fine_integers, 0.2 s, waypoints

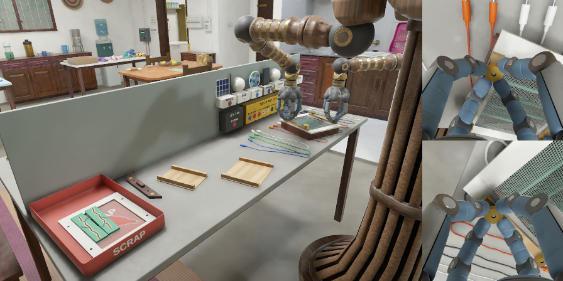R 498 -192 878, 0 0 -100, 99 11 0, 20, tips 0 -19 177, 21 -2 177, 2 20 177, -19 1 177. L 634 8 878, 0 0 -100, 94 -35 0, 21, tips 0 23 178, 20 -4 177, -1 -17 177, -18 -3 177. Base. Camera -589 1009 1397, 85 -36 -39, -40 -91 -3
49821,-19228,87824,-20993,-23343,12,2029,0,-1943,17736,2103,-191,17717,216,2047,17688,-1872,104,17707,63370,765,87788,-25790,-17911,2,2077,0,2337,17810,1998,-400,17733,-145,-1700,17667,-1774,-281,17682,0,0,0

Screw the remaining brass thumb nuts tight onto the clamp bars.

49837,-19251,87844,-22560,-21811,10,564,100,-1080,17265,727,338,16945,-244,945,17086,-784,-327,17114,63404,757,87712,-27173,-15707,6,520,0,1409,17307,598,699,16951,480,-778,17098,-839,-297,17160,2,-1,0
